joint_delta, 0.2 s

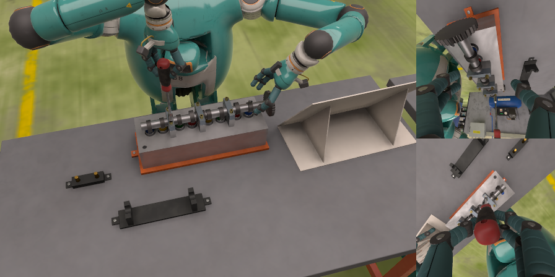R joints 121 58 -63 109 124 -103 -142, 337 -90 353, -2 1 -100, -68 -73 1, 19, tips 0 -19 144, 12 22 146, -12 12 144. L joints 65 76 -33 117 -58 84 41, 359 167 220, -17 -54 -82, 96 -30 0, 90, tips 0 54 146, 12 -53 147, -12 -53 147. Torso joints 471. Base. Camera 1075 -149 991, -61 14 -78, 23 97 -1

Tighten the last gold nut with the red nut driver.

R497500499504497503502485t500522490i500473488m500492497 L500500500500500500500501t500500500i500500501m500500501 B500500500
